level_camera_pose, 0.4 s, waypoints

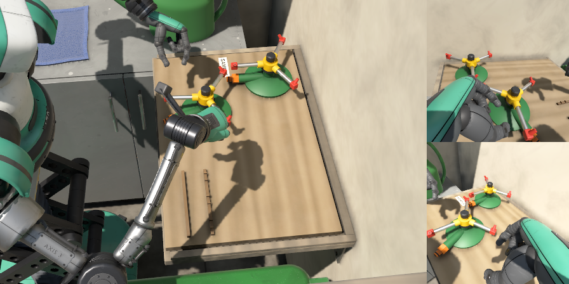R -22 1022 805, -25 90 35, 81 0 59, 28, tips 15 17 125, 15 77 126, 6 43 74, -10 41 66, -21 39 59. L -91 1038 1044, 10 73 -68, -99 1 -13, 17, tips 15 -24 124, 15 -70 126, 6 -43 74, -10 -40 66, -22 -39 60. Base. Camera 1191, 1 80 60, 100 -1 0
R495756451475590535581500559028t500500500i500500500m500500500r500500500l500500500 L477759511510573432401501487017t500500500i500500500m500500500r500500500l500500500 B500500500

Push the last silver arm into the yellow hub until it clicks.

R495756451474590535581500559029i501500500 L472755514496581442400501507017l501500500
